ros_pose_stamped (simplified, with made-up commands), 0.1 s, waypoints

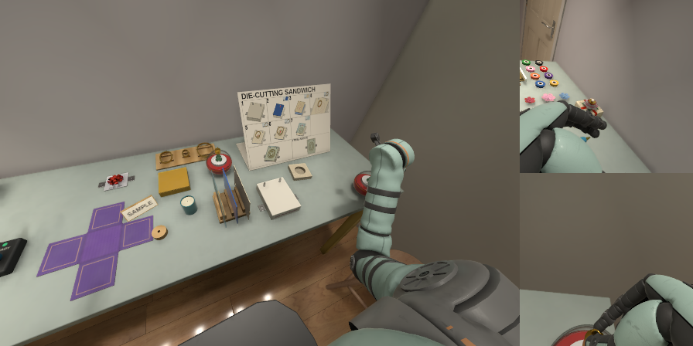R 354 -619 119, 45 -26 -86, -47 -88 2, 0, tips 13 30 105, 14 48 105, 5 37 62. L 372 289 452, 76 -47 -44, -43 -88 20, 81, tips 13 10 103, 18 -89 104, 3 -89 105. Base. Head -24 38. Camera 156 -34 529, 60 -33 -73, -41 -91 7
right_pose: {position: {x: 0.3539, y: -0.6190, z: 0.1192}, orientation: {x: 0.935, y: -0.233, z: 0.259, w: 0.073}}
right_gripper: {position: 0.0000}
right_thumb: {thumb_x: 0.0131, thumb_y: 0.0297, thumb_z: 0.1047}
right_index: {index_x: 0.0139, index_y: 0.0475, index_z: 0.1052}
right_middle: {middle_x: 0.0053, middle_y: 0.0368, middle_z: 0.0624}
left_pose: {position: {x: 0.3724, y: 0.2887, z: 0.4516}, orientation: {x: 0.836, y: -0.138, z: 0.490, w: 0.202}}
left_gripper: {position: 0.0806}
left_thumb: {thumb_x: 0.0127, thumb_y: 0.0103, thumb_z: 0.1033}
left_index: {index_x: 0.0178, index_y: -0.0890, index_z: 0.1043}
left_middle: {middle_x: 0.0034, middle_y: -0.0895, middle_z: 0.1053}
base: {forward: 0.0000, left: 0.0000, turn_left: 0.000}
head: {pan: -0.427, tilt: 0.669}

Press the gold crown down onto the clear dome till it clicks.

right_pose: {position: {x: 0.3558, y: -0.6187, z: 0.1070}, orientation: {x: 0.936, y: -0.230, z: 0.256, w: 0.069}}
right_gripper: {position: 0.0001}
right_thumb: {thumb_x: 0.0129, thumb_y: 0.0315, thumb_z: 0.1047}
right_index: {index_x: 0.0131, index_y: 0.0476, index_z: 0.1055}
right_middle: {middle_x: 0.0054, middle_y: 0.0369, middle_z: 0.0629}
left_pose: {position: {x: 0.3731, y: 0.2891, z: 0.4511}, orientation: {x: 0.837, y: -0.138, z: 0.490, w: 0.201}}
base: {forward: -0.0003, left: 0.0002, turn_left: 0.001}
